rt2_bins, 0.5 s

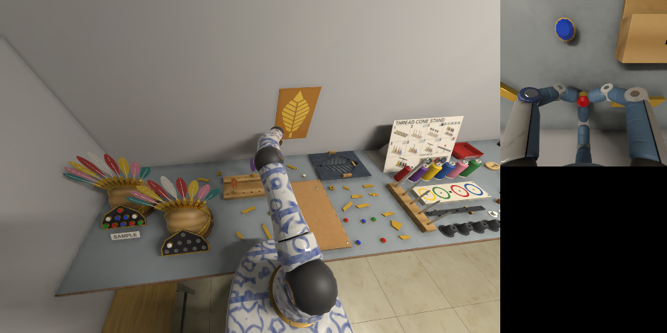R 679 -61 849, 1 0 -100, 50 87 0, 16, tips 0 -17 131, 14 8 131, -13 8 131. Base. Camera 19 142 1608, 66 -7 -74, -11 -99 0

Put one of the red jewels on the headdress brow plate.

0 95 144 195 128 120 128 253 128 128 128 128 128 128 128 128 128 128 128 128
